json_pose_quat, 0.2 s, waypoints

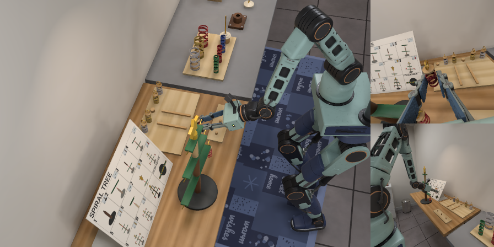R 580 155 994, 89 -9 -45, -10 -99 -1, 27. Base. Camera 540 1231 2435, 5 -60 -80, -100 -2 -5
{"arm": {"position": [0.580, 0.155, 0.994], "rotation": [0.022, 0.851, -0.045, 0.523], "gripper": 0.027}, "base": [0.000, 0.000, 0.000]}

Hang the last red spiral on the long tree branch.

{"arm": {"position": [0.538, 0.192, 1.002], "rotation": [0.036, 0.849, -0.067, 0.523], "gripper": 0.022}}
